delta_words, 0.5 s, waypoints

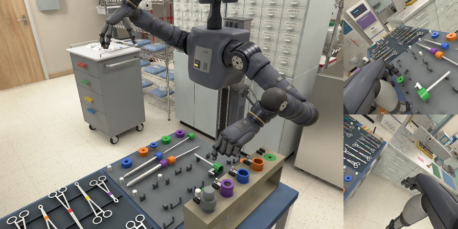R -203 196 977, 0 100 0, -83 0 -56, 96, tips 15 -12 123, 21 106 124, 4 106 125, -13 107 122, -28 104 102. L 154 481 641, -21 98 5, 86 16 49, 43, tips 15 -7 124, 15 -86 125, 6 -44 74, -10 -40 66, -22 -39 60. Base. Camera 590, -1 46 89, 100 3 0

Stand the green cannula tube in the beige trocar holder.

R right 0 L left 17 down 50 away 17 tipaway 15 ccw 11 tipright 1 close 1t500499500i500500500m500500500r500500500l500500500 B500500500
